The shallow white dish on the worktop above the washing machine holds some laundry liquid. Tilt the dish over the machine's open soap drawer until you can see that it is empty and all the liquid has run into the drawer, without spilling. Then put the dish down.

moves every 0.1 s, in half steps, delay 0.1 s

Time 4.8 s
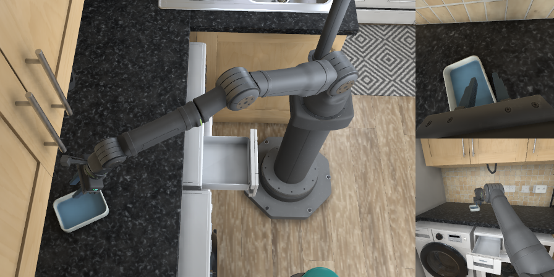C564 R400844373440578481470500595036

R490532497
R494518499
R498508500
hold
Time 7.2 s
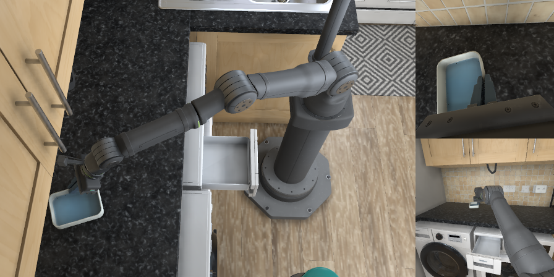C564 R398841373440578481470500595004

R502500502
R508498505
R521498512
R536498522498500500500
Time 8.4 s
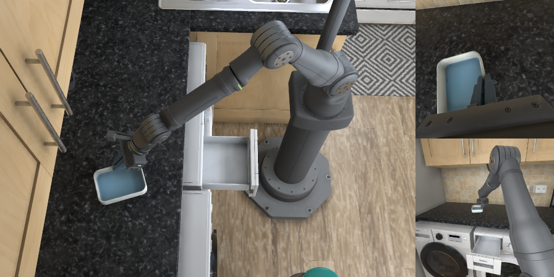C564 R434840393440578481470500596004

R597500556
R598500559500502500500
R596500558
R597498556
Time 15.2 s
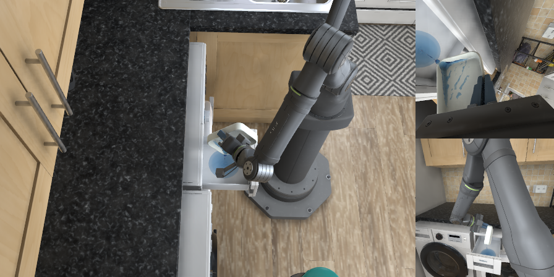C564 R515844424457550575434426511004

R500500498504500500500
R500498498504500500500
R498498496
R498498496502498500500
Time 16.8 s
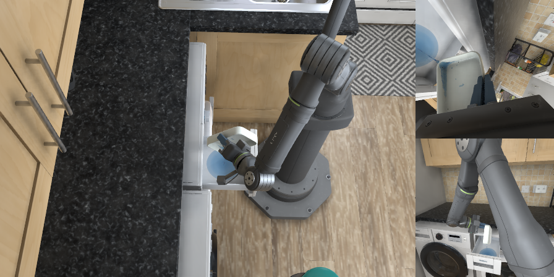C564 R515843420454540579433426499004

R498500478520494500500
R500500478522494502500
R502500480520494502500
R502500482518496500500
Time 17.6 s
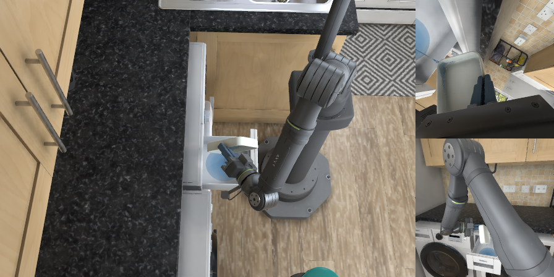C564 R515844412448520583435428476004

hold
hold
hold
hold
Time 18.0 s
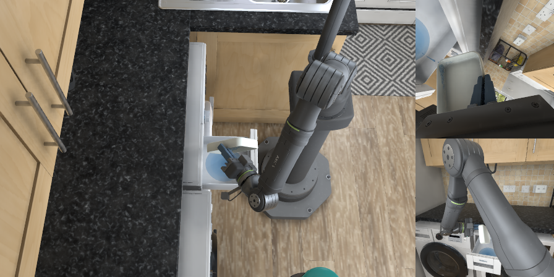C564 R515844412448519583434429476004

hold
hold
hold
hold
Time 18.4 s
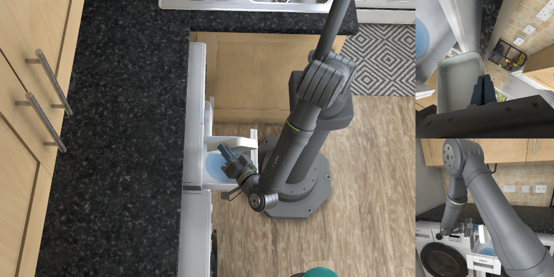C564 R515844412448519583434429476004

hold
hold
hold
hold
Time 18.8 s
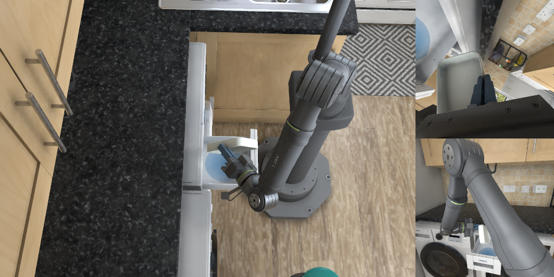C564 R515844412448519583434429476004

hold
hold
hold
hold
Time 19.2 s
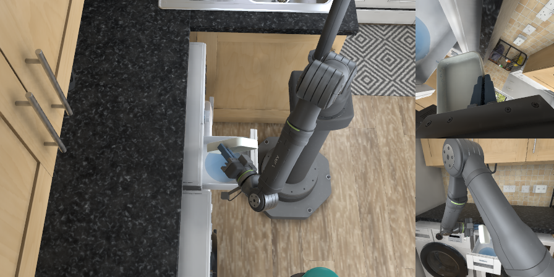C564 R515844412448519583434429476004

hold
hold
hold
hold
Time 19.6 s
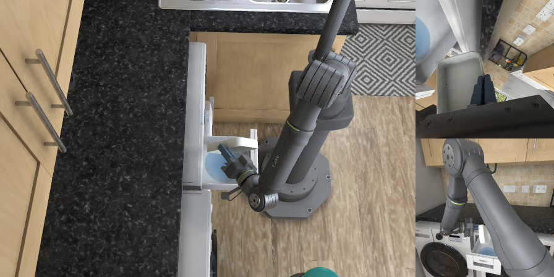C564 R515844412448519583434429476004

hold
hold
hold
hold
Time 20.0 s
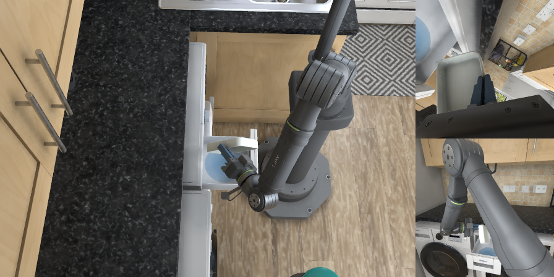C564 R515844412448519583434429476004

hold
hold
hold
hold
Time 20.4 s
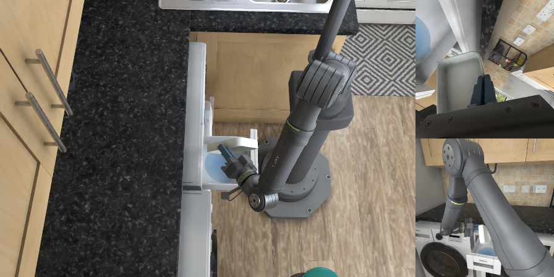C564 R515844412448519583434429476004

hold
hold
hold
hold
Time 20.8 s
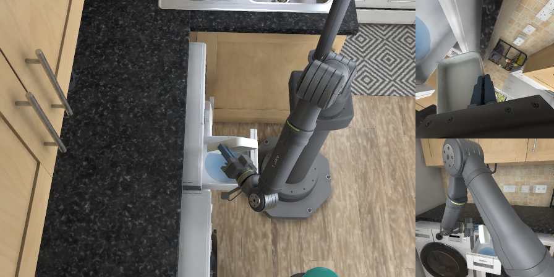C564 R515844412448519583434429476004

hold
hold
hold
hold
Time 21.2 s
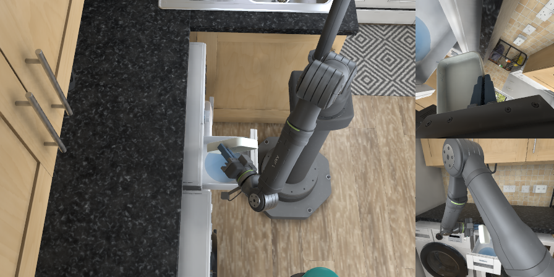C564 R515844412448519583434429476004

hold
hold
hold
hold
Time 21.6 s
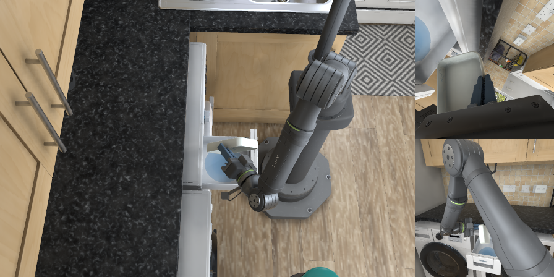C564 R515844412448519583434429476004

hold
hold
hold
hold
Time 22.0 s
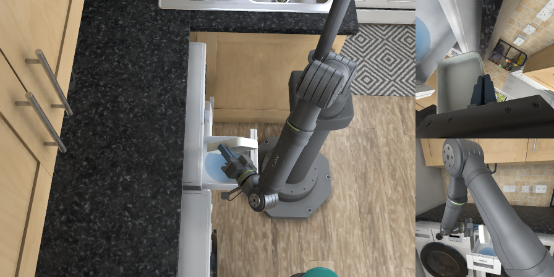C564 R515844412448519583434429476004

hold
hold
hold
hold
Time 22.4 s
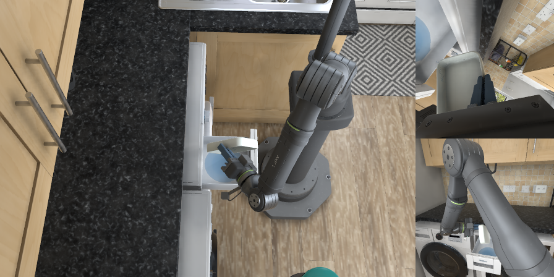C564 R515844412448519583434429476004

R500498504498502500500
R499498510492502499500
R500498522480506498500
R499498532472508499500
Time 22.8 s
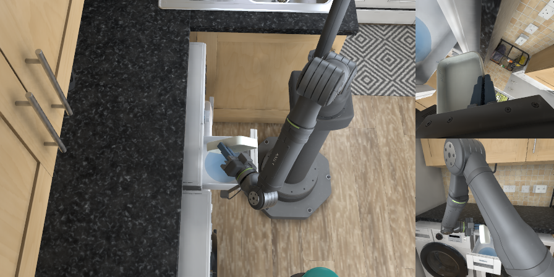C564 R514843414449523583434428480004

R498492536466510498500
R500488538464510498500
R502480540462512498500
R502476538464512500500
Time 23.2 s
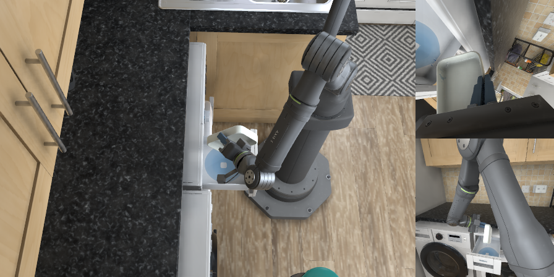C564 R514842422455544578433426504004

R504468539464510502500
R506464537466510502500
R508460537464512502500
R509462533464510502500
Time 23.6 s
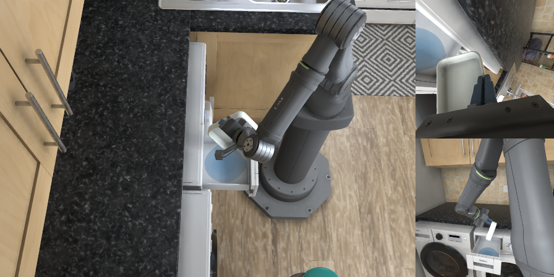C564 R516835430460563566436429530004

R511460533463510504500
R511462531463512504500
R513466530463512506500
R513472528465510506500
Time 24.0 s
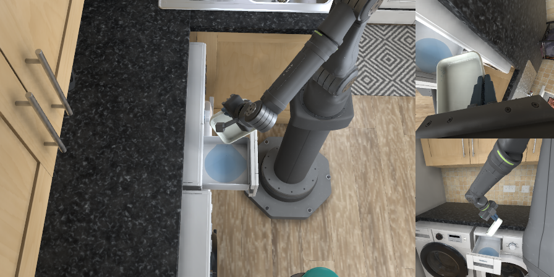C564 R518827437462578549442439554004

R510478523465510506500
R506486521465512508500
R495496514465512508500
R477504506465510510500
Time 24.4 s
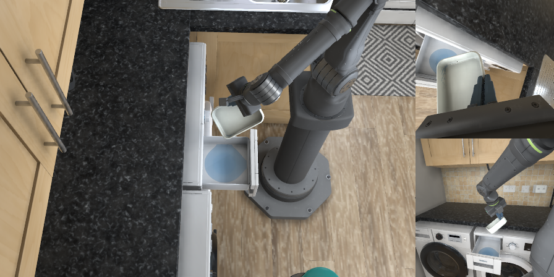C564 R520823442460586530451452573004

R456516495465510510500
R439526490465512510500
R422532480465512512500
R412534475464512514500
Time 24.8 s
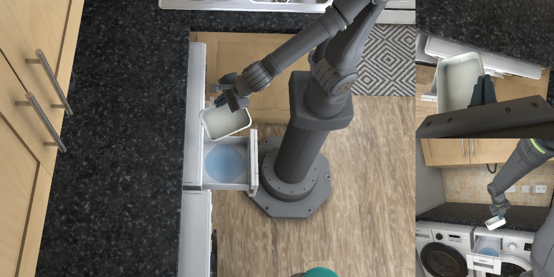C564 R509827441454588511462469587004

R407538470464510514500
R405538466466510515500
R403534464468510513500
R401530461472510513500
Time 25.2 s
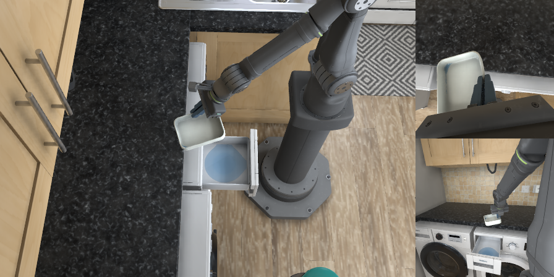C564 R489835435445583494472489595004

R401522461481506510500
R398516461487504507500
R405510466494502503500
R417510469
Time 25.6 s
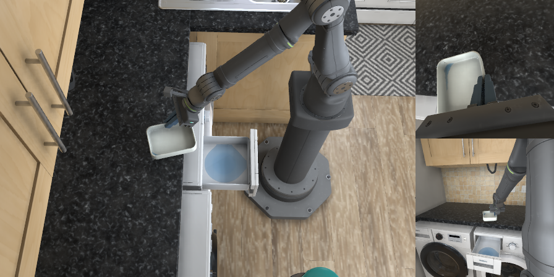C564 R467840428439578486477499597004

R430516475
R446522478498500500500
R465526486
R481528492
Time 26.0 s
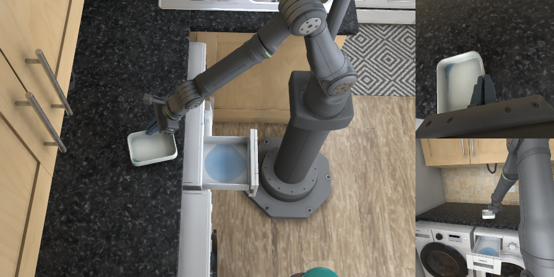C564 R453844423439578486477500597004

R490526495
R498522498
R500518500
R502514500
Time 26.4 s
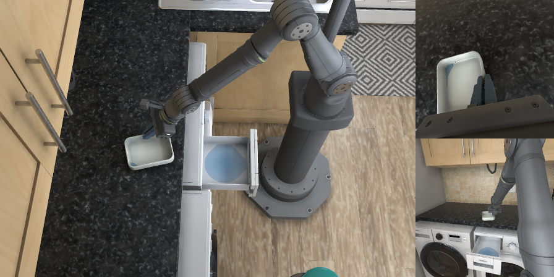C564 R452849423439578486477500597004

hold
hold
hold
R500502500500500500540
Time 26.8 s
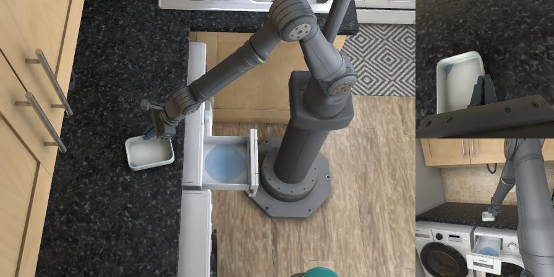C564 R452850423439578486477500597004

R500502500500500500540
R500502500500500500540
R500502500500500500540
R500502500500500500540
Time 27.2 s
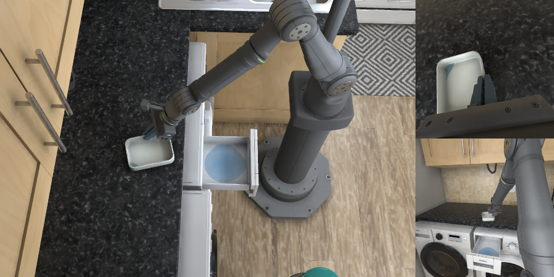C564 R452850423439578486477500597009

R498500500500500500540
R500500500500500500540
R500500500500500500540
R500500500500500500540
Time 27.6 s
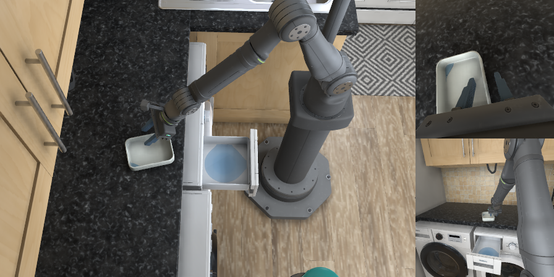C564 R452850423439578486477500597051

R500500500500500500540
R500500500500500500527
hold
R500498500
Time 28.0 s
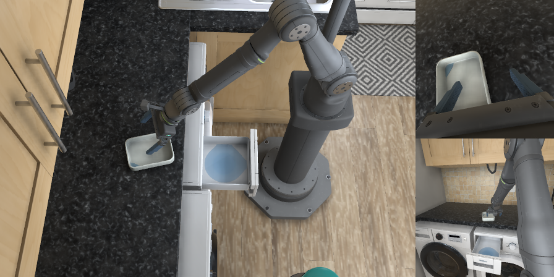C564 R452850423439578486477500597110

R500490500
R502480500
R506460501
R514438503
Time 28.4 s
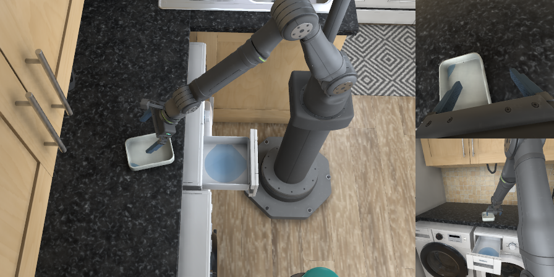C564 R452847423439578486477500597110

R525420507
R537408510
R539414510
R539426508
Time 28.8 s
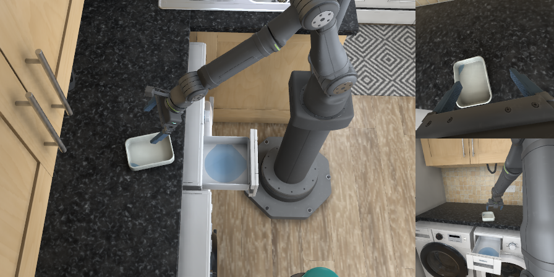C564 R458830424439578486477500597110

R529450507
R521466506
R510486503
hold
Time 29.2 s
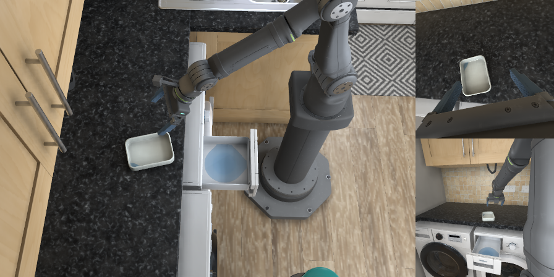C564 R464820426439578486477500597110

hold
hold
hold
hold
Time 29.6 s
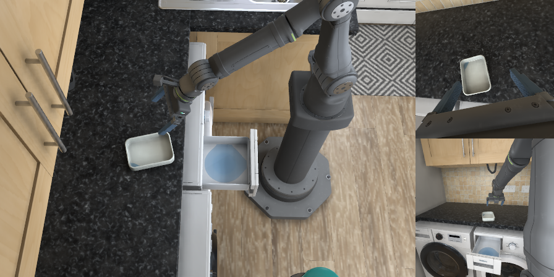C564 R464820426439578486477500597110

hold
hold
hold
hold
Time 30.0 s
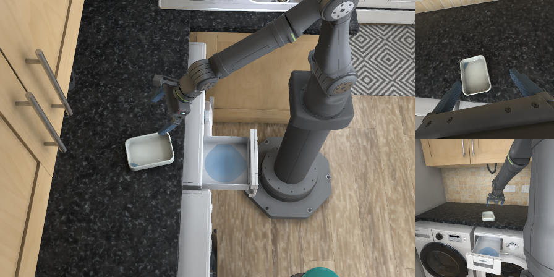C564 R464820426439578486477500597110

hold
hold
hold
hold
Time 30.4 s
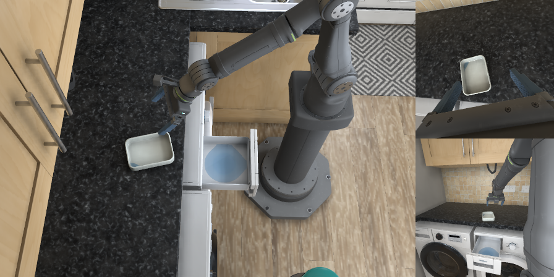C564 R464820426439578486477500597110

hold
hold
hold
hold
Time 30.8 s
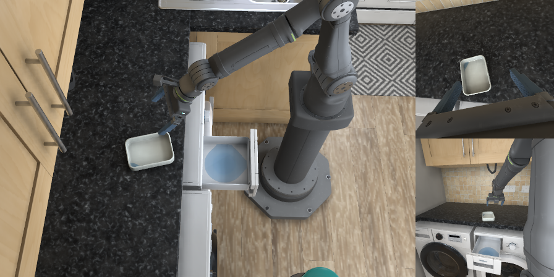C564 R464820426439578486477500597110

done
